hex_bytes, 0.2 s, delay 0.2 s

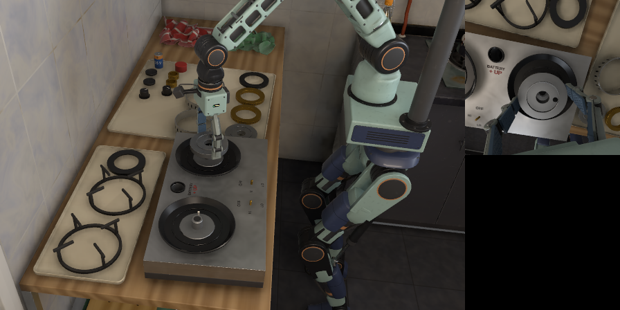R -24 847 1111, 0 100 1, -38 0 93, 106. Base. Camera 1785, 3 62 78, 100 -5 0

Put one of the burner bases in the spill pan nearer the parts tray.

800800800800800800499800800800
